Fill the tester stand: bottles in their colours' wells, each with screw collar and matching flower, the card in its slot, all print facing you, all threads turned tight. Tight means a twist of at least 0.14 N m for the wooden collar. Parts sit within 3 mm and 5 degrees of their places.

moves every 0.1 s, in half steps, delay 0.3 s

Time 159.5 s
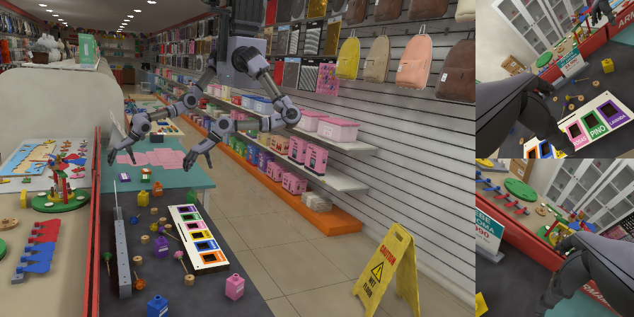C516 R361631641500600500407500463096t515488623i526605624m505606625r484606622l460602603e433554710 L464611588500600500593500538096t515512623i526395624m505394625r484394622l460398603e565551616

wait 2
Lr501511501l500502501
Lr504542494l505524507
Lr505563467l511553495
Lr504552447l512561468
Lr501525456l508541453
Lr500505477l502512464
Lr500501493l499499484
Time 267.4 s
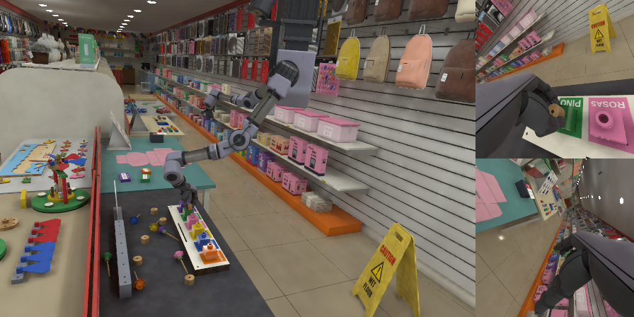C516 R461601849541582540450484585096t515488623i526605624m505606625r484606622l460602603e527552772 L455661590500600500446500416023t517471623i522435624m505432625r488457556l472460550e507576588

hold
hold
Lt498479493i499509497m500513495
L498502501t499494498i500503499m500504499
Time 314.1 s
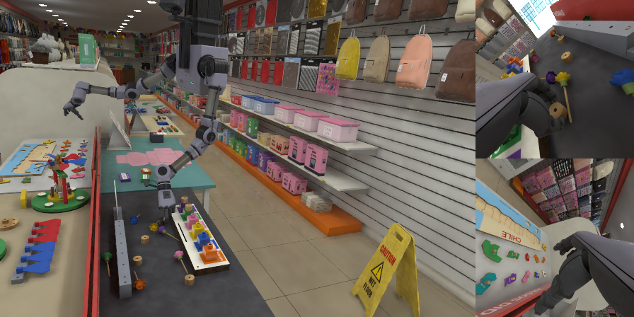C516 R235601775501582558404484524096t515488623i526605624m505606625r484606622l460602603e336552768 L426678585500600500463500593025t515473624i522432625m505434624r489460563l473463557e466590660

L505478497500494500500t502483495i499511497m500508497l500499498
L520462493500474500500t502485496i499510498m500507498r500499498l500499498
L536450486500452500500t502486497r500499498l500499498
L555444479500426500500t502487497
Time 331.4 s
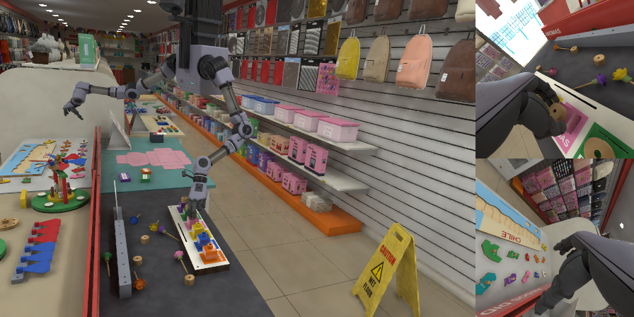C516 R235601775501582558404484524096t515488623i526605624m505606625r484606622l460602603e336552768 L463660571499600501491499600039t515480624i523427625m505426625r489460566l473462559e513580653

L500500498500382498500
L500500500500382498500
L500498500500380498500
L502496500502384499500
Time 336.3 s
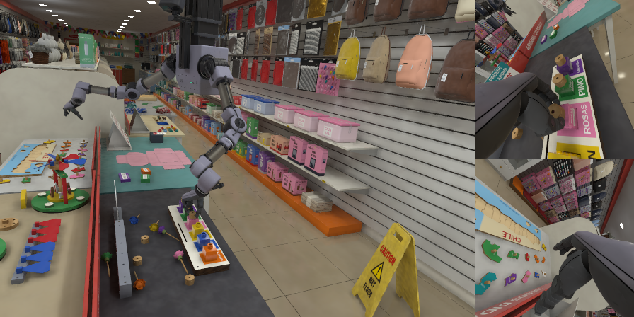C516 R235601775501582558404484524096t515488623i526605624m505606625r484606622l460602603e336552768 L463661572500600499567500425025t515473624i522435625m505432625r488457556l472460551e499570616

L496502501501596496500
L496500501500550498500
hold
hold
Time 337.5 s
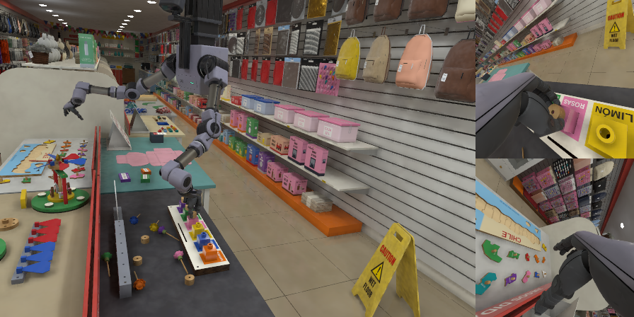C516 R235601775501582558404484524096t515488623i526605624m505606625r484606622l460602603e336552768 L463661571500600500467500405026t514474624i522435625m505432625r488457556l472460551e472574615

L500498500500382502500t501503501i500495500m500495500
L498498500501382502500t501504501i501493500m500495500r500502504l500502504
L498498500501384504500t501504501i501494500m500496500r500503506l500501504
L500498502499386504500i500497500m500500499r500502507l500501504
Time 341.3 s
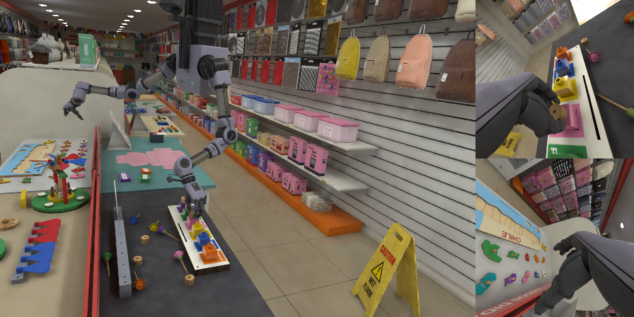C516 R235601775501582558404484524096t515488623i526605624m505606625r484606622l460602603e336552768 L463661571500600500429500571029t515476625i522433626m505432625r489460566l473462559e493587651

L501502502500610500500t503464485i499518493m500517492
L501502502500608500500t503465486m500516493r500500497
L502502500500604502500i499518494m500517493r500500497l500500498
L504500501500590502500l500500498
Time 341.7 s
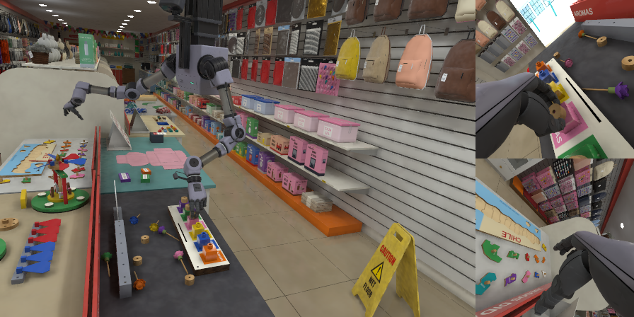C516 R235601775501582558404484524096t515488623i526605624m505606625r484606622l460602603e336552768 L462661571501600500476500597026t515474624i522435625m505433625r489459565l473462558e506583654

L504500499500576500500r500500497l500500498
L502502499502570500500r500499497l500500498
L502502499502568500500
L502502499500570500500t503467487r500499497l500499498
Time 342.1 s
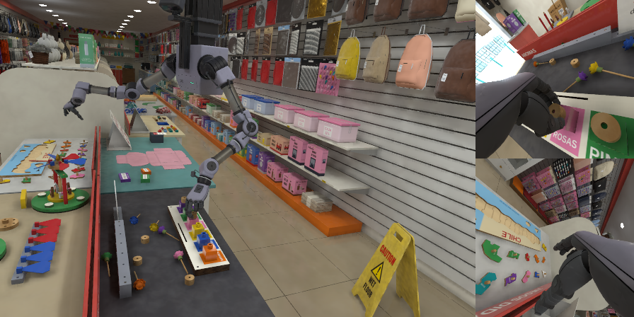C516 R235601775501582558404484524096t515488623i526605624m505606625r484606622l460602603e336552768 L462661572500600500549500587024t515473624i522435625m505433625r489459561l473462555e520575649

L502502500500570500500
L502504500502572499500t502468487i499517494m500516493r500499498l500499498
L502502500502578499500
L500502500502576500500
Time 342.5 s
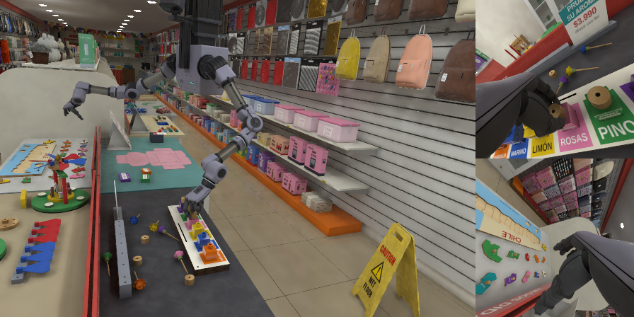C516 R235601775501582558404484524096t515488623i526605624m505606625r484606622l460602603e336552767 L463661572500600499585500552024t515473624i522435625m505433625r488458558l473462553e524568638

L500500498501562502500r500499500l500499499
L500500498502544500500
L500502498502536500500
L500502500500536500500t503467486m500517493l500499500
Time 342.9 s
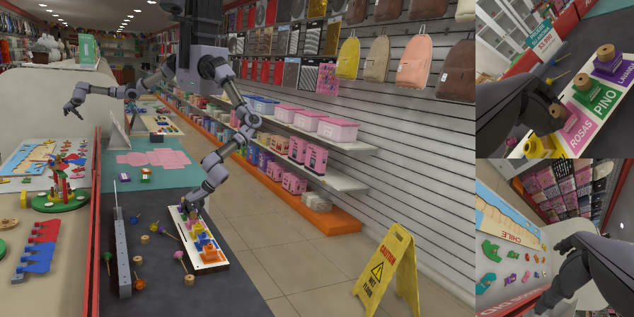C516 R235601775501582558404484524096t515488623i526605624m505606625r484606622l460602603e336552767 L463661572501600499600499499024t515473624i522435625m505433625r488458556l473461551e520565625

L500500498500536498500
L498500500500536498500
L499500498500536500500
L500502498502536500500
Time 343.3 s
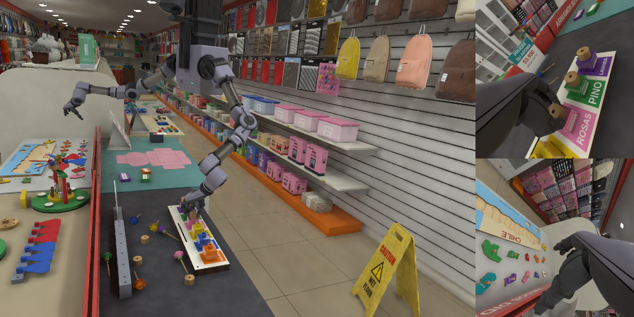C516 R235601775501582558404484524096t515488623i526605624m505606625r484606622l460602603e336552768 L463661572500600499595500470024t515473624i522435625m505433625r488457556l472460551e514566621

L500500498500536498500
L498500500500536498500
L498500500500538500500
L498500500500534500500
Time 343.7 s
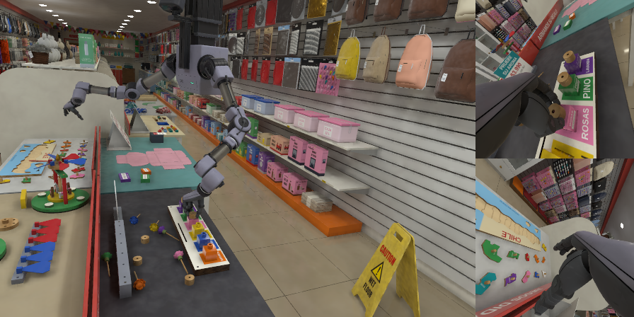C516 R235601775501582558404484524096t515488623i526605624m505606625r484606622l460602603e336552768 L463661572499600500584500446024t515473624i522435625m505433625r488457556l472460551e506568618

L500500500500526498500
L500500500500518498500
L500500500500514500500t499466486i499518494
L500500500500514500500
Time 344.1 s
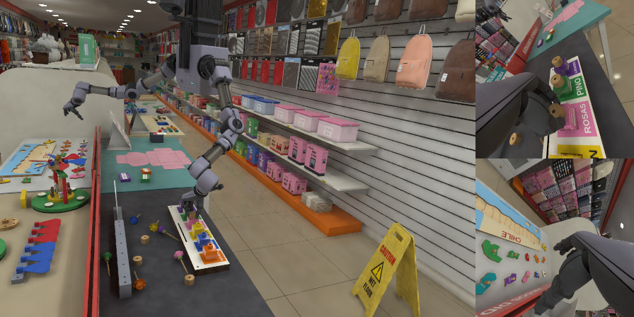C516 R235601775501582558404484524096t515488623i526605624m505606625r484606622l460602603e336552768 L463661572499600500568500426024t517473624i522435625m505434625r488457556l472460551e498570616

L500500500500496500500
hold
hold
hold
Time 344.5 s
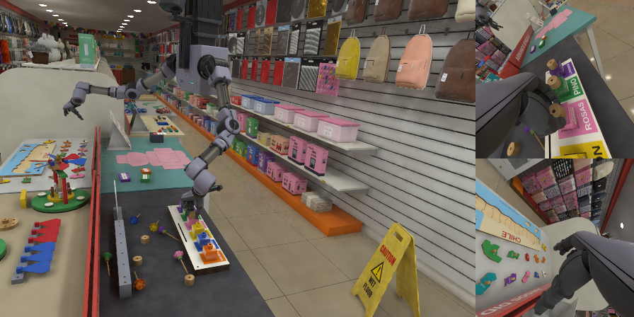C516 R235601775501582558404484524096t515488623i526605624m505606625r484606622l460602603e336552768 L463661572500600500559500419024t517473624i522435625m505434625r488457556l472460551e495571615

hold
Lt499479493i499511497m500510496
L498502500t500496499i500502499m500502499
Lt500501500i500499500m500499500
L498498500
L494486499500496500500t499500500i500499500m500499500
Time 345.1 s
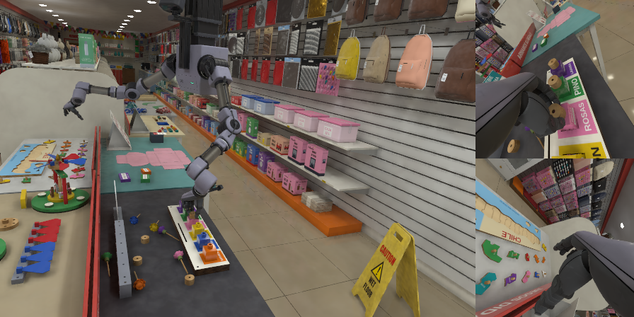C516 R235601775501582558404484524096t515488623i526605624m505606625r484606622l460602603e336552768 L463661572500600500563500422024t516473624i522435625m505433625r488457556l472460551e496570615

L488472499500488500500t499500500m500499500
L466462498500464500500t500503500i500496500m500496500
L439464497500440500500t499507500i501493500m500492500r500502504l500502503
L419488496500424500500t499510500i501490500m500490500r500501505l501502505
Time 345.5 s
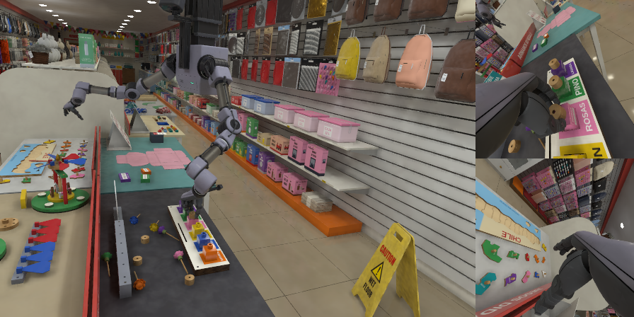C516 R235601775501582558404484524096t515488623i526605624m505606625r484606622l460602603e336552768 L463660572500600500564500423029t516476624i522433625m505432625r488457556l472460551e497570615

L412512496500416500500t499510500i501489500m500489500r500501505l501502506
L431526497500432502500t500510500i501489500m500489500r500501505l500501505
L457526498500456502500t500508500i501491500m500492500r500501504l500501504
L480516497500480502500m500496500r500502504
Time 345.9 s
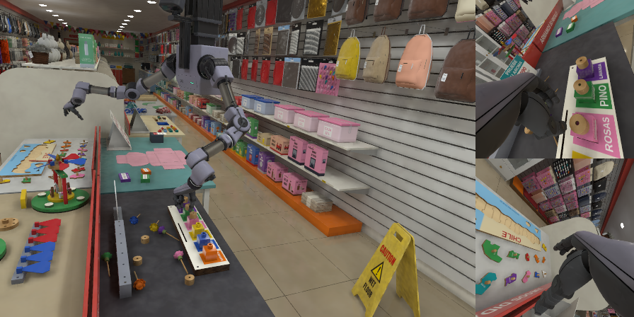C516 R235601775501582558404484524096t515488623i526605624m505606625r484606622l460602603e336552768 L451654571501600499588499453042t515482624i523426625m505424625r488458559l473461553e506569619

hold
hold
Lr500500501
hold
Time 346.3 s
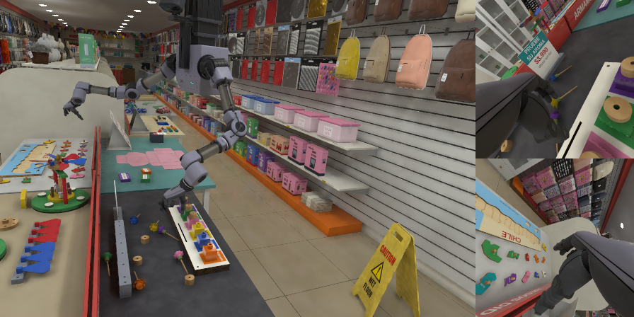C516 R235601775501582558404484524096t515488623i526605624m505606625r484606622l460602603e336552768 L441659570500600500599500487063t515492624i524415625m505414625r489459564l473463559e503574625

hold
L500500498
hold
L499500498
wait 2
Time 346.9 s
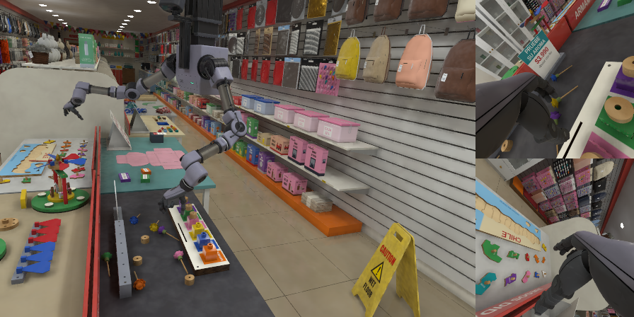C516 R235601775501582558404484524096t515488623i526605624m505606625r484606622l460602603e336552768 L441659570500600500599500487064t515493624i524414625m505414625r489460566l473463559e503574625

hold
B503503500
B511512500
B522525500
B530534500
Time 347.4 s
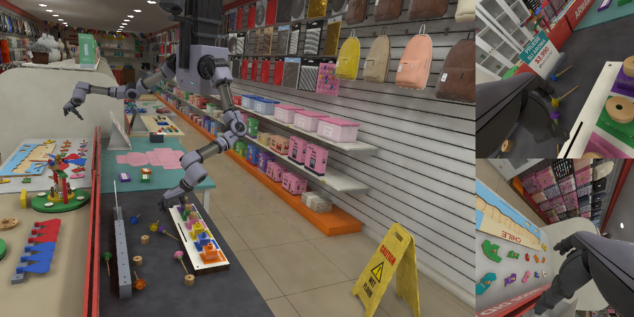C516 R235601775501582558404484524096t515488623i526605624m505606625r484606622l460602603e336552768 L440659570500600500599500487065t515493624i524414625m505414625r489460566l473463559e503574625

B532536501
B529532501
L501502504500498500500 B521523500
B509510500
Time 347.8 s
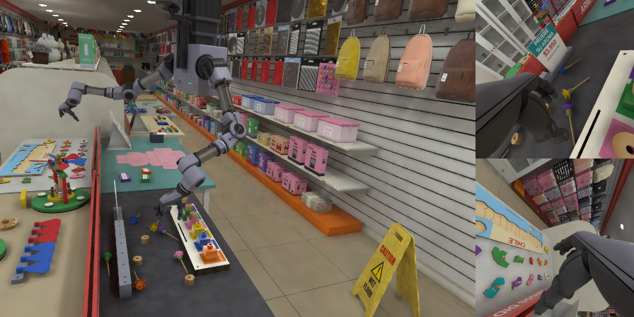C516 R234601760501582557404484524096t515488623i526605624m505606625r484606622l460602603e335552756 L439659555500600500599500487065t515493624i524414625m505414625r489460566l473463559e502574613

hold
hold
hold
hold
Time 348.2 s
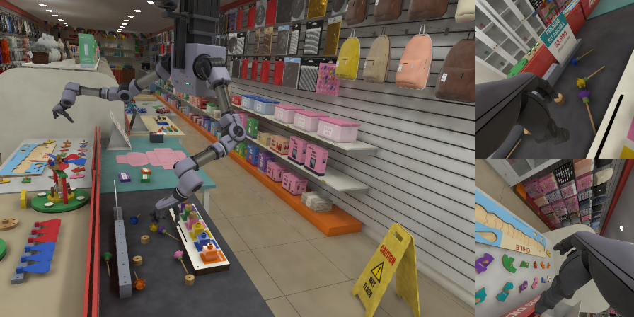C516 R233601748501582558404484524096t515488623i526605624m505606625r484606622l460602603e334552741 L439659544500600500599500488065t515493624i524414625m505414625r489460566l473463559e501574599

hold
hold
hold
L486502499500490500500
L466504498500478500500
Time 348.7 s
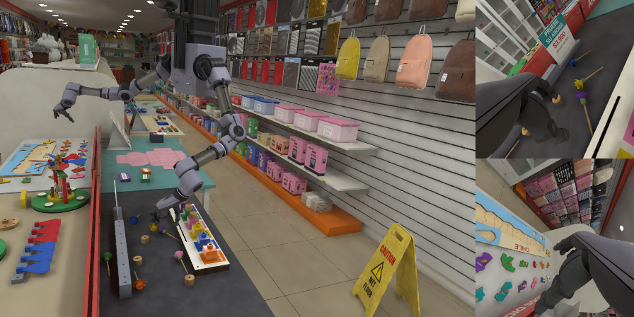C516 R233601749501582558404484524096t515488623i526605624m505606625r484606622l460602603e334552742 L439659545500600500599500488065t515493624i524414625m505414625r489460566l473463559e501574600

L439508497500460500500
L421512495500448500500
L419514496500448500500
L431516495498454500500
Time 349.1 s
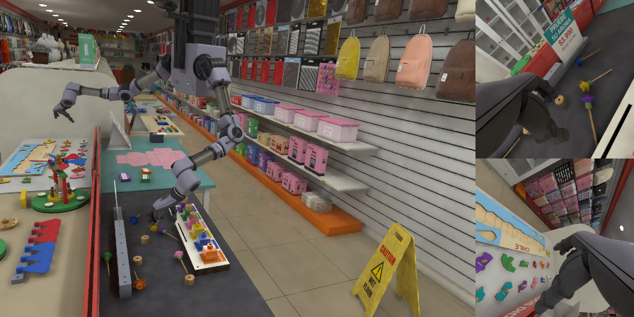C516 R233601749501582558404484524096t515488623i526605624m505606625r484606622l460602603e334552742 L434659544500600500600500500065t515493624i524414625m505414625r489460566l473463559e499576601

L457518498498470500500
L479516501498486501500
L494510499
L500506500
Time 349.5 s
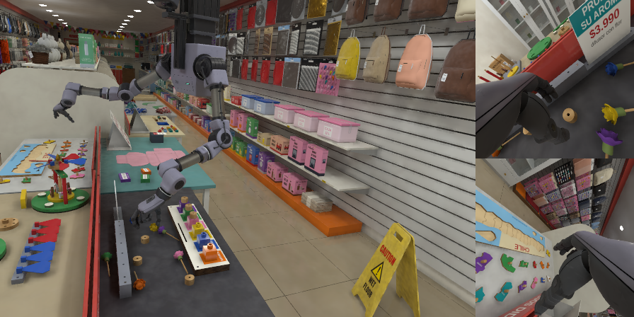C516 R233601749500582558404484524096t515488623i526605624m505606625r484606622l460602603e334552742 L418663543500600501594500535065t515493624i524414625m505414625r489460566l473463559e486583610

hold
L500502500
hold
hold
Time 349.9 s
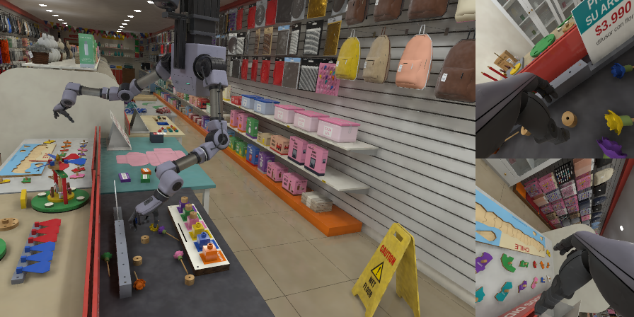C516 R233601749501582558404484524096t515488623i526605624m505606625r484606622l460602603e334552742 L417665543500600500593500538065t515493624i524414625m505414625r489460566l473463559e483584611

hold
hold
hold
L500498502
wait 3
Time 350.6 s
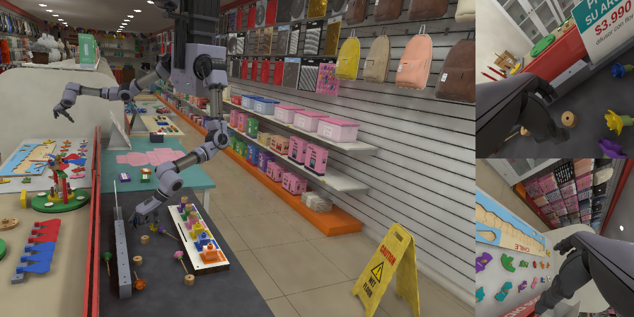C516 R233601749501582558404484524096t515488623i526605624m505606625r484606622l460602603e334552742 L417665543500600499593500538065t515493624i524414625m505414625r489460566l473463559e483584611

L500510500t500496500i500504500m500503500
L500522500t500493500i499507500m500507500
L498536500t500490500i499510500m500510500
L498546500500500498500t500489500i499511500m500511500
L500546500t500489500i499511500m500511500
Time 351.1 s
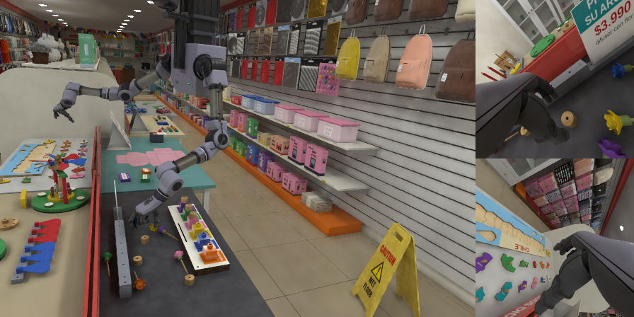C516 R233601749501582558404484524096t515488623i526605624m505606625r484606622l460602603e334552742 L417665543500600500593500538064t515493624i524414625m505414625r489460566l473463559e482585611

L500540500500500500500t500490500i499510500m500511500
L500528500t500492500i500505500m500505500
L500516500t500497500i500504500m500504500
Lt501495499i500503499m500502499
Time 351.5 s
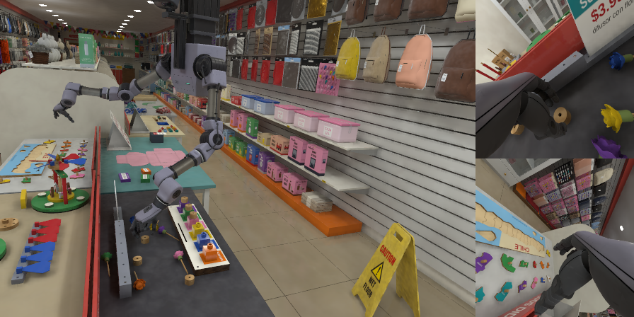C516 R233601749501582558404484524096t515488623i526605624m505606625r484606622l460602603e334552742 L416674543500600500593500538039t515481624i523427625m505427625r489460566l473463559e476584610

Lt502483495i499510497m500508497r500500497l500499498
Lt503472490i499515496m500513495l500500497
Lt502475491i499514496m500511495r500500497
Lt502475492i499516496m500512496r500500497l500500498
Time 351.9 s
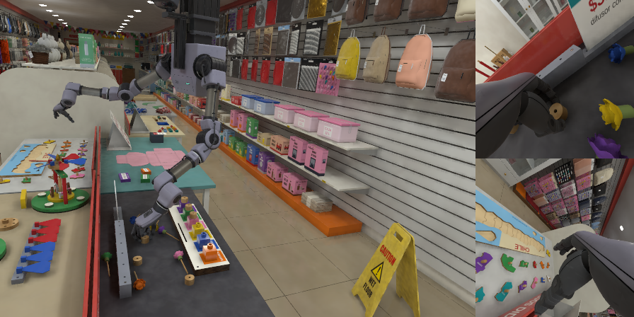C516 R233601749501582558404484524096t515488623i526605624m505606625r484606622l460602603e334552742 L416678543500600500593500538029t515476625i522432626m505433625r489460566l473463559e473584608

Lt502478493i499515496m500511496r500500497l500500498
Lt503480494i499514496m500510497l500500498
L500492500t503482495i499511497m500508497r500500497l500500498
L500480502500498500500t502485496i499510498m500507498l500499498
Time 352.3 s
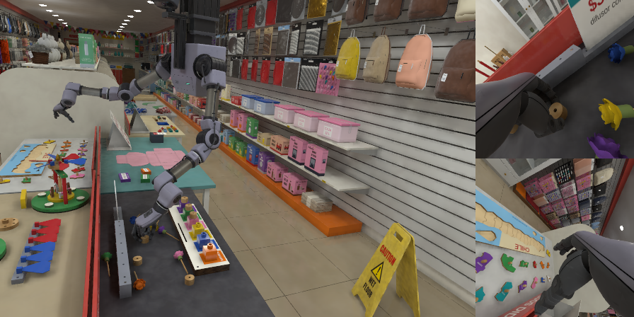C516 R233601749501582558404484524096t515488623i526605624m505606625r484606622l460602603e334552742 L416678543500600500593500538025t515473624i522432625m505434624r489460563l473463556e473584608

L498464510500488500500t502487497i499509498m500506498r500499497l500499498
L493450519500476500500t501488497i499508498m500505498l500499498
L489442534500462500500t501489498r500499498l500499498
L487436542500448500500t501490498m500504499r500499499
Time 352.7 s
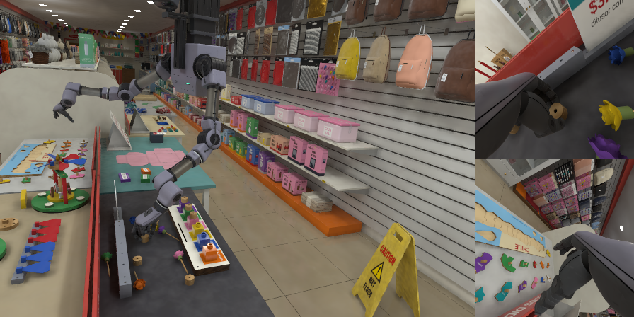C516 R233601749501582558404484524096t515488623i526605624m505606625r484606622l460602603e334552742 L416676544500600500592500538026t515474624i522433625m505434625r489460559l473462554e474584609

L485432552500440500500r500499499l500499499
L483432551500436500500t501488497i499507498r500499499l500499499
L486444540500448500500r500499499
L492462525498464500500
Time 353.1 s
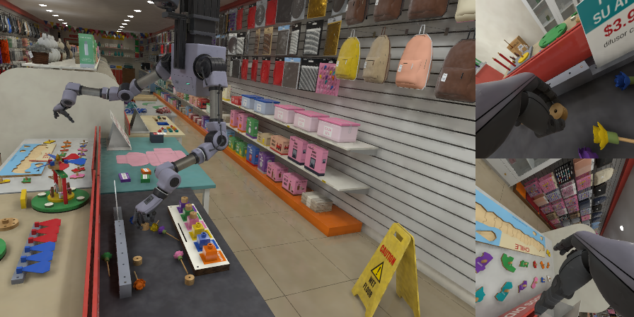C516 R233601749501582558404484524096t515488623i526605624m505606625r484606622l460602603e334552742 L415664550501600500579499561027t515475624i522433625m505435625r488459557l472461552e482588623

L497480512498480500500
L499494506500494500500
Lt502487497i499508498m500505498
hold
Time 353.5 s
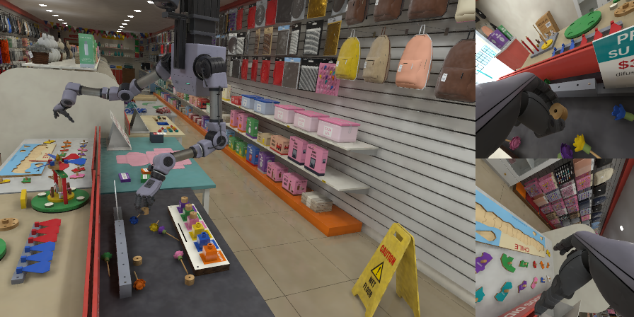C516 R233601749501582558404484524096t515488623i526605624m505606625r484606622l460602603e334552742 L412652558500600500551500586027t515475624i522433625m505434625r488458556l472460551e480590637

hold
hold
B499502505
B497507518
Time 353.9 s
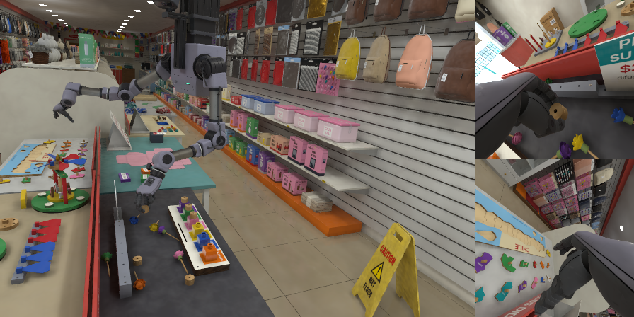C516 R233601749501582558404484524096t515488623i526605624m505606625r484606622l460602603e334552742 L412652559500600500549500587026t515475624i522433625m505434625r488457556l472460551e479590638

B493514536
B490521551
L505500497 B489524559
B489524561
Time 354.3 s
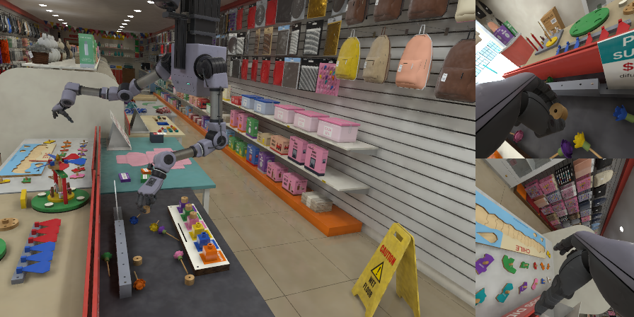C516 R232601745499582558404484522096t515488623i526605624m505606625r484606622l460602603e334552739 L415652558500600500547500588026t515475624i522433625m505435625r488457556l472460551e482590638

B490520552
B493515538
B496508519
hold
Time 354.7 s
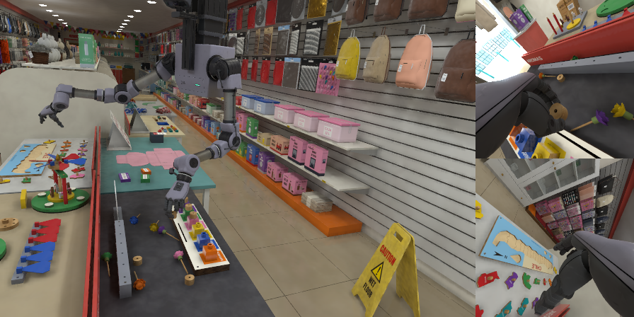C516 R237601703490582557401484506096t515488623i526605624m505606625r484606622l460602603e337552715 L448652550500600500532500595026t515475624i522433625m505435625r488457556l472460551e499590640

hold
hold
hold
hold
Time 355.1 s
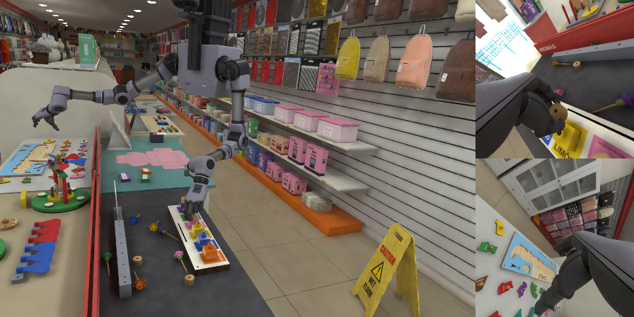C516 R241601686486582556401484499096t515488623i526605624m505606625r484606622l460602603e340552705 L463652548500600500525500597026t515475624i522433625m505435625r488457556l472460551e508590642

hold
L502500500500484500500
L504500501500466500500
L507500504500438500500
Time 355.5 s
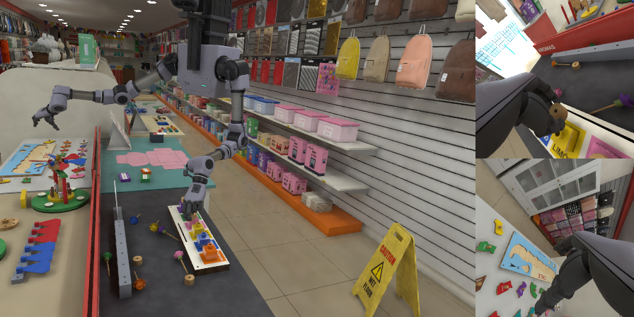C516 R240601687486582556401484499096t515488623i526605624m505606625r484606622l460602603e339552706 L462652548500600500525500597026t515475624i522433625m505435625r488457556l472460551e507590642

L509498504500414500500
L512498503500402500500
L512498503500396498500
L514498503500394498500
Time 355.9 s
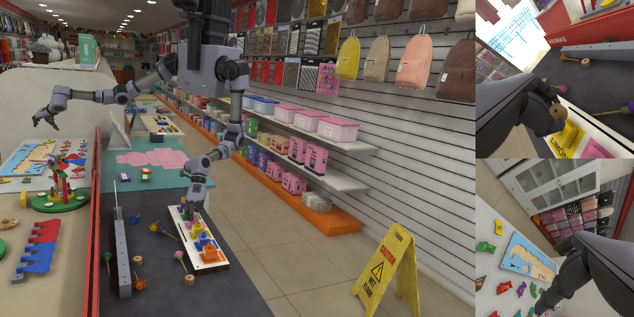C516 R240601687486582556401484499096t515488623i526605624m505606625r484606622l460602603e339552705 L463652549500600500499500600026t515475624i522433625m505435625r488457556l472460551e503590643

L512496503500390498500
L514498503500392498500
L514498503500392498500
L514498503502394499500
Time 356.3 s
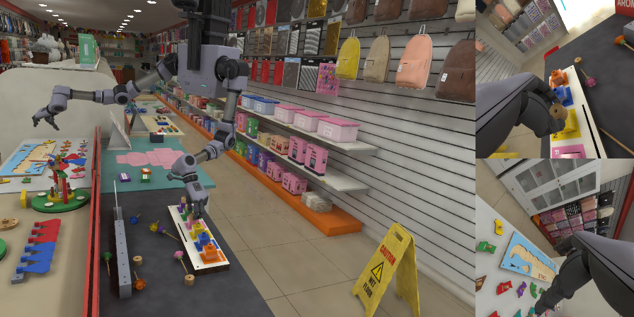C516 R240601687486582556401484499096t515488623i526605624m505606625r484606622l460602603e339552706 L466651550499600500430499572026t515475624i522433625m505435625r488457556l472460551e489590638

L514498503502394499500
L512500503502404499500
L511506505502416500500
L507512504502446500500
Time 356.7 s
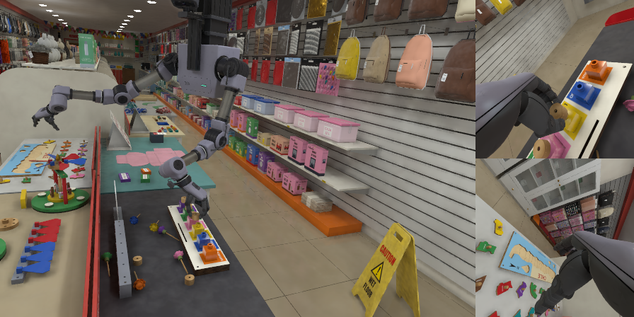C516 R240601687486582556401484499096t515488623i526605624m505606625r484606622l460602603e339552705 L469651551500600499400500499026t515475624i522433625m505435625r488457556l472460551e479586622

L506514501502472500500
L502510500502488500500
L500506500
hold
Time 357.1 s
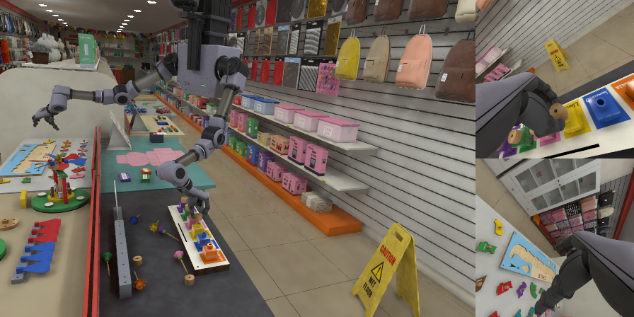C516 R240601686486582556401484499096t515488623i526605624m505606625r484606622l460602603e339552705 L471652551500600499417500444026t515475624i522433625m505435625r488457556l472460551e478581609

hold
hold
L505508495513500516500
L511514490524500527500
